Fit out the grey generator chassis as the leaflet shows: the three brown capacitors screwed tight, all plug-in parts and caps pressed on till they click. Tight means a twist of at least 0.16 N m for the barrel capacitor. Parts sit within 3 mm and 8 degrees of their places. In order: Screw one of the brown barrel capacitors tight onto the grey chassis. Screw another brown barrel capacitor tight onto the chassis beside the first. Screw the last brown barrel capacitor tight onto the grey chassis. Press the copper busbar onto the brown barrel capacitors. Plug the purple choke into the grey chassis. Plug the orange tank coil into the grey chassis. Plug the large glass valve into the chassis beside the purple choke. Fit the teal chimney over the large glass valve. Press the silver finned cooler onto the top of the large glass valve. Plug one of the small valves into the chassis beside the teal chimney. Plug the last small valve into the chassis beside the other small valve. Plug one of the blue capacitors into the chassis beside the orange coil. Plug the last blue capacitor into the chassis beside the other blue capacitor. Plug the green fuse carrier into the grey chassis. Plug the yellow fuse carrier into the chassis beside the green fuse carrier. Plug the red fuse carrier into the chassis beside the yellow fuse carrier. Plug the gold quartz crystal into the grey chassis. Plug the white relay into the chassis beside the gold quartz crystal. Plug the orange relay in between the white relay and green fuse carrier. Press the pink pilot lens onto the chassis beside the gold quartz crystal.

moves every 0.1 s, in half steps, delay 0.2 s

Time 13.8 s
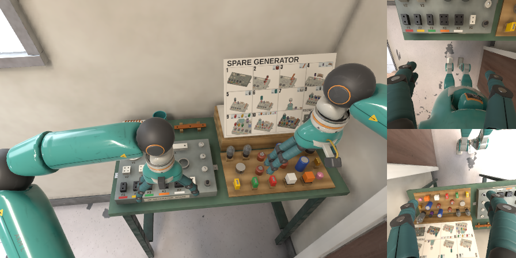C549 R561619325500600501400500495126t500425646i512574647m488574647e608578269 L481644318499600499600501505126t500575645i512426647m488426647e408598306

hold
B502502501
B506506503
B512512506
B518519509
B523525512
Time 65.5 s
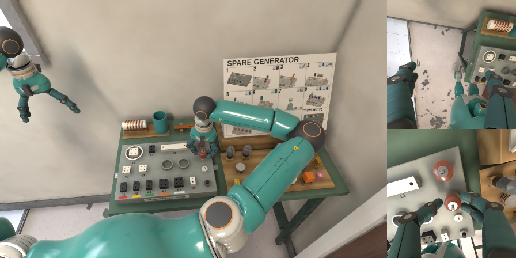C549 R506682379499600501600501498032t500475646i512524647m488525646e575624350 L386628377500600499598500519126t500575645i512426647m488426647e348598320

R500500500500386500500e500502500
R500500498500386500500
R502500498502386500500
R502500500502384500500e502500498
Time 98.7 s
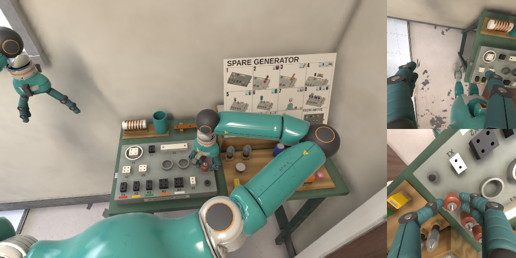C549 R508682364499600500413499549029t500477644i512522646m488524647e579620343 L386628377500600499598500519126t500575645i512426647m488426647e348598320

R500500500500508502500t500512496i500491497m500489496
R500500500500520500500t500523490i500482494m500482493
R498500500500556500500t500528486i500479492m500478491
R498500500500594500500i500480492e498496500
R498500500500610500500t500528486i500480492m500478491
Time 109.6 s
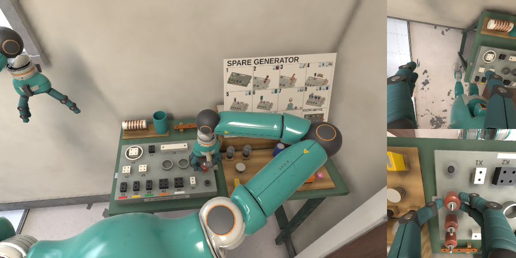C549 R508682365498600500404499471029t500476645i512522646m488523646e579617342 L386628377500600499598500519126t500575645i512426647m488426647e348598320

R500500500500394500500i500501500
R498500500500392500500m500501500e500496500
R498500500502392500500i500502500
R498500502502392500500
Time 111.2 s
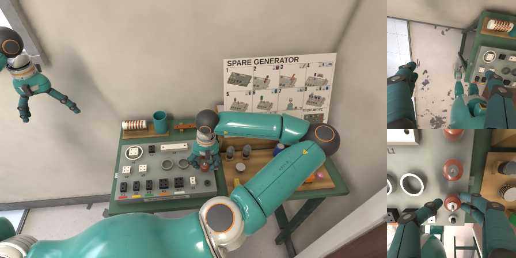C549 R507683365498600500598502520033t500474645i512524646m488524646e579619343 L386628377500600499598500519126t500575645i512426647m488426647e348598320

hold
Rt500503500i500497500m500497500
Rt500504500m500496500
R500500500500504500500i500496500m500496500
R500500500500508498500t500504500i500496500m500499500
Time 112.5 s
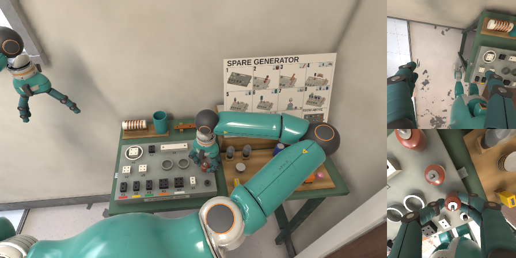C549 R507683365499600501585501448021t500481644i512519646m488520646e579618343 L386628378500600499598500519126t500575645i512426647m488426647e348598320

R500500500500592500500m500477491
R500500500500584502500t500527486
R500500500500576502500
R500500500500572500500t500527487i500479491
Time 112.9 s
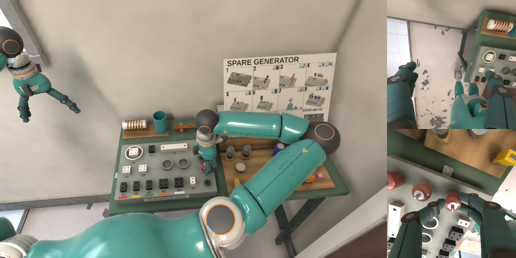C549 R508683365499600501540501408021t500481644i512519646m488520646e579618343 L386628378500600499598500519126t500575645i512426647m488426647e348598320

R500500500500572500500
R500500498500572500500
R500500498500566500500
R500500500500542500500
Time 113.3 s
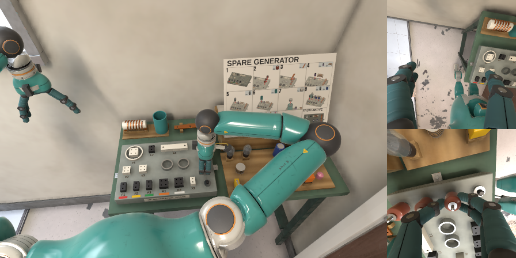C549 R508683365499600500479500402021t500481644i512519646m488520646e579618342 L386628377500600499598500519126t500575645i512426647m488426647e348598320

R498498500500516500500
hold
hold
Rt500521491i500484494m500483494
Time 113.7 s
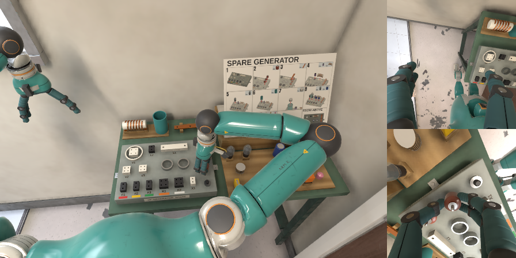C549 R508683365499600500455500411021t500481644i512519646m488520646e579618342 L386628377500600499598500519126t500575645i512426647m488426647e348598320

Rt500507498i500494499m500494499
R498496500t500499500i500501500m500501500
R500492500t500498500i500502500m500502500
R500482500t500498500i500503500m500503500
R500468500t500498500
R500452502i500502500e498484494
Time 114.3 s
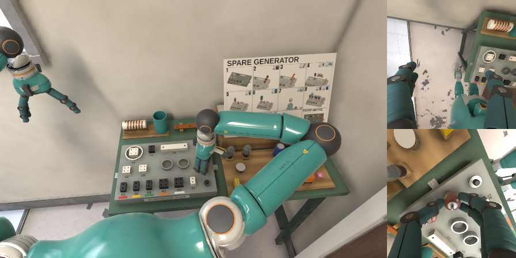C549 R508682365499600500455500411026t500478645i512521646m488521646e579618342 L386628377500600499598500519126t500575645i512426647m488426647e348598320

R498444510500498500500t500498500i500502500m500502500e494478496
R492448536500490500500t500498500i500502500e484484514
R484460564500482500500t500498500i500502500
R478480590500476498500m500501500
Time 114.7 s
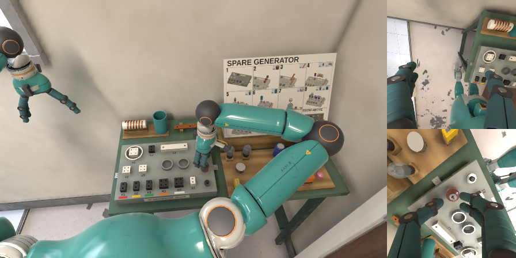C549 R508671367498600501456500410031t500476645i512523646m488524646e578614342 L386628377500600499598500519126t500575645i512426647m488426647e348598320

R474494606500472498500
R472500614500470500500t500499500
R474506612502472500500e442508554
R476528602502474500500e444510548
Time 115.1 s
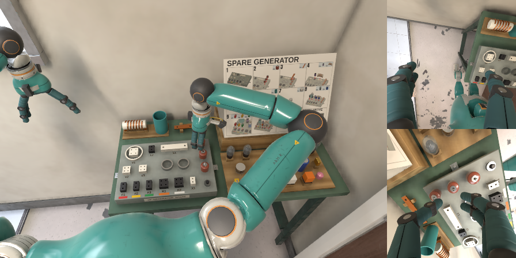C549 R503667387499600500474500403033t500474645i512525646m488525647e567615354 L386628378500600499598500519126t500575645i512426647m488426647e348598320

R478548588502476500500
R482558576502480500500
R486558566502482500500
R486552556502486500500
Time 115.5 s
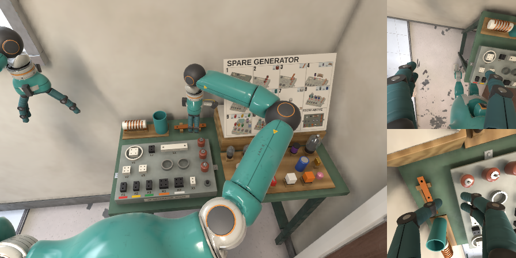C549 R498674408499600500493500400034t500474645i512525646m488525647e556619364 L386628377500600499598500519126t500575645i512426647m488426647e348598320

R488546546502488500500
R490538538502490500500
R494532532502492500500
R494522524502494500500
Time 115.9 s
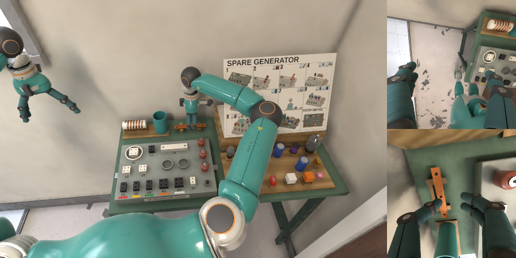C549 R495684420499600500503500400034t500473645i512525646m488525647e549625369 L386628377500600499598500519126t500575645i512426647m488426647e348598320

R496516518502494500500
R498508510
hold
hold
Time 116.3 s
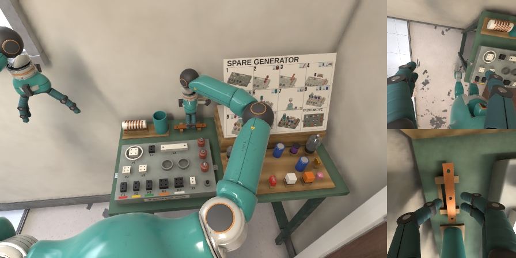C549 R494689425499600501508501400034t500473645i512525646m488525647e546627371 L386628377500600499598500519126t500575645i512426647m488426647e348598320

hold
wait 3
R498514498t500502500i500499500m500498500
R496526498498500500500t500510497i500493498m500492498
R498526498t500503500i500498500m500497500
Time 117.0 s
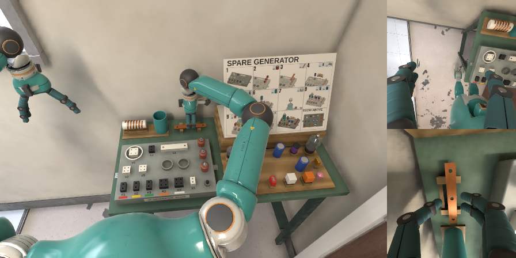C549 R494689425499600501508501400034t500473645i512525646m488525647e546627371 L386628377500600499598500519126t500575645i512426647m488426647e348598320

R500518500t500511497i500491498m500491498
Rt500496502i500502501m500503501
R500502500i500503501
Rt500493502
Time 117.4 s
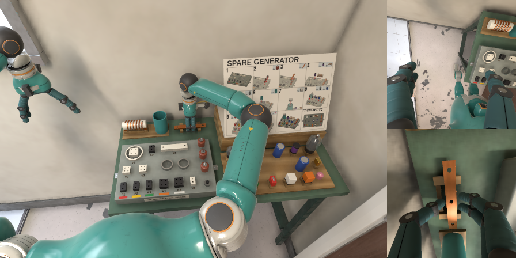C549 R494694425499600500508500400019t500482643i512519645m488518645e545629372 L386628377500600499598500519126t500575645i512426647m488426647e348598320

hold
Rt500504500i500496500m500496500
hold
Rt500505500m500495500
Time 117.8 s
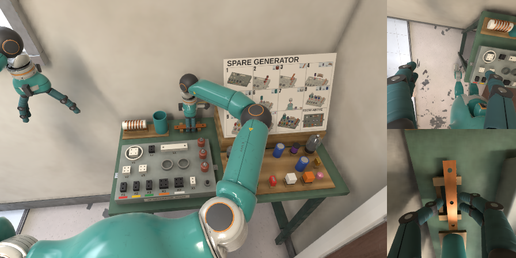C549 R494694425499600500508500400030t500475646i512523646m488523647e545629372 L386628377500600499598500519126t500575645i512426647m488426647e348598320

Rt500505500i500496500m500495500
Rt500505500i500496500m500495500
Ri500496500m500499500
Rt500506498i500496499m500495498
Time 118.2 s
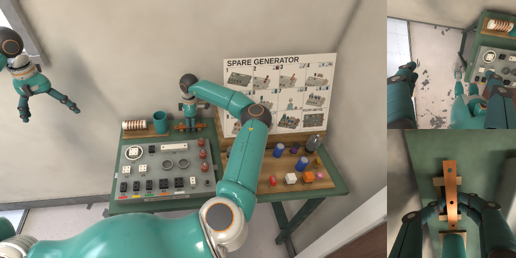C549 R494694425499600500508500400020t500481645i512518646m488518647e545629372 L386628377500600499598500519126t500575645i512426647m488426647e348598320

Rt500518491i500487495m500486494
R500498500t500527485i500480491m500478490
R500484498500498500500t500524487m500480491
R502466494500492500500t500525487i500479491m500478491
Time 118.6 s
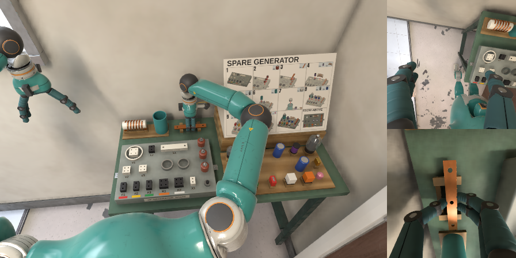C549 R494694425499600500508500400014t500485645i512516646m488516646e545629372 L386628377500600499598500519126t500575645i512426647m488426647e348598320

R506452478500478500500t500526486i500478490m500477490
R512446458500460500500m500476490
R518436440500442500500e544466472
R522430428500428500500e550462464
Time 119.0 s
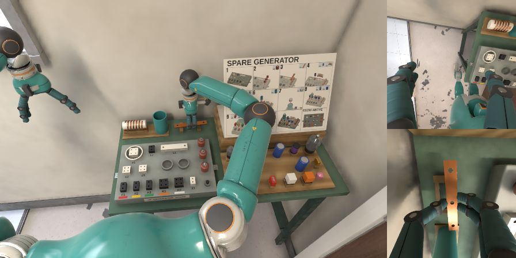C549 R495685420499600500525501403013t500485644i512516646m488516646e550625369 L386628378500600499598500519126t500575645i512426647m488426647e348598320

R524426418500418500500e552466460
R528432412498412500500e554474456
R528452410498410500500t500525487m500478490e552482456
R526478410498412500500e550490456
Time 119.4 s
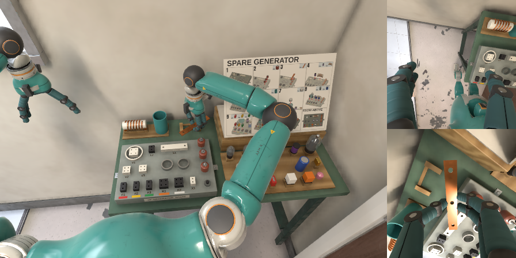C549 R499671405499600501569501428013t500485644i512516646m488516646e558619363 L386628377500600499598500519126t500575645i512426647m488426647e348598320

R524496418498418500500
R522506428498426500500t500524488i500479491
R516518444498442500500
R510526460498460500500
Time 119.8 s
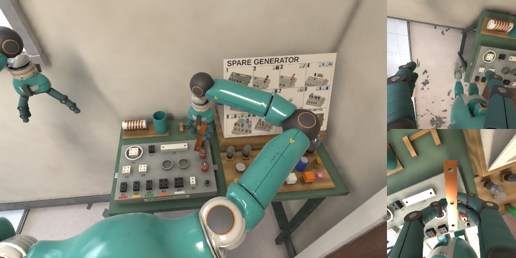C549 R505668384499600501600501490013t500485644i512516646m488516646e572617351 L386628377500600499598500519126t500575645i512426647m488426647e348598320

R506528480498480500500
R502524494
R500514500
hold
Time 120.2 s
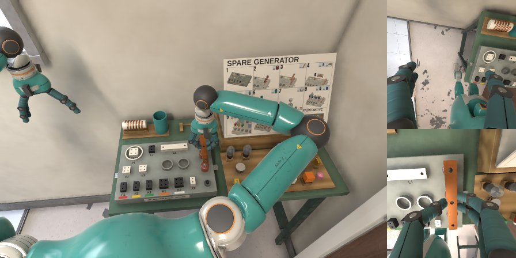C549 R507673379499600500600501509014t500485644i512516646m488516646e575618348 L386628377500600499598500519126t500575645i512426647m488426647e348598320

hold
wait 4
R498500500500498498500t500523488i500480491
R496504500500498494500
R496508500500498492500
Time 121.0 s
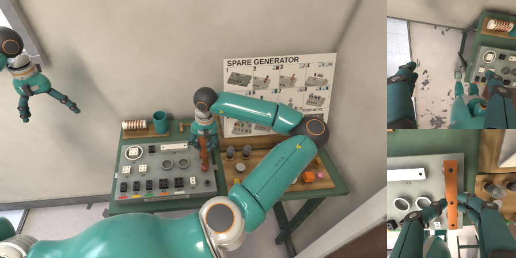C549 R507674379500600500600500509014t500485644i512516646m488516646e574619349 L386628377500600499598500519126t500575645i512426647m488426647e348598320

R498510500
R500512500
R500512498
R500510498
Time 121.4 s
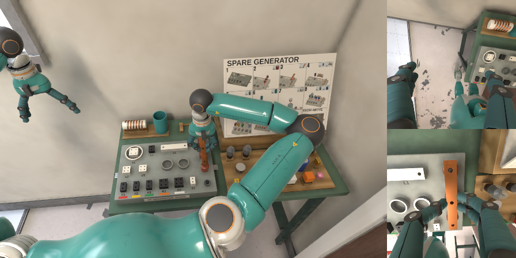C549 R506676379503600500599497510014t500485644i512516646m488516646e573619351 L386628377500600499598500519126t500575645i512426647m488426647e348598320

R500510500
R500512500
R500512500
R500508500
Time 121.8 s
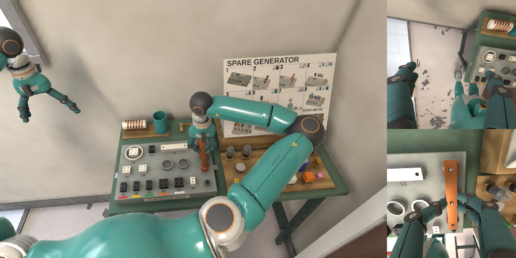C549 R506679379503600500599497510014t500485644i512516646m488516646e573620351 L386628377500600499598500519126t500575645i512426647m488426647e348598320

R500500500t500524488i500479491m500477490
hold
hold
hold
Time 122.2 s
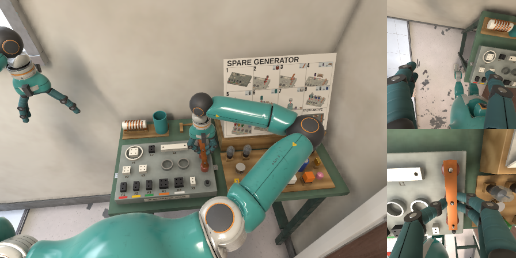C549 R506679379503600500599497510013t500485644i512516646m488516646e573620351 L386628377500600499598500519126t500575645i512426647m488426647e348598320

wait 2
R500498500t500521490i500481492m500480491
Rt500509496i500492497m500491497
Rt500499500i500501500m500501500
R500494500t500498500i500502500m500502500
R500480500t500498500i500503500m500503500
R502464500t500497500i500504500m500504500
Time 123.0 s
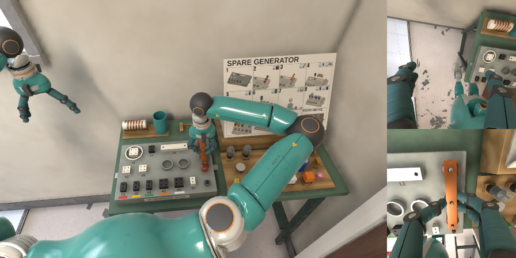C549 R506678379503600500599497510018t500482645i512518646m488517647e573620351 L386628377500600499598500519126t500575645i512426647m488426647e348598320

R512452500500504500500t500494500i500506500m500507500
R528446502502510500500t500494500
R560460506500518500500
R590480510500526500500t500497500
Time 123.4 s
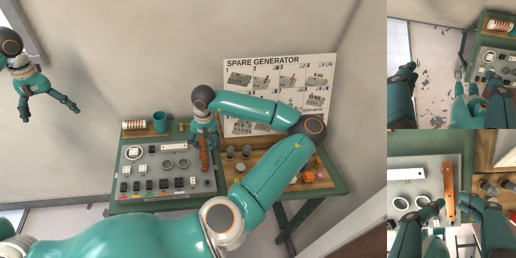C549 R508670379503600500600497508027t500478645i512522646m488522647e573618349 L386628377500600499598500519126t500575645i512426647m488426647e348598320

R610496512500532502500
R622502514502534502500t500499501
R626504514502536500500
R626504514502536500500
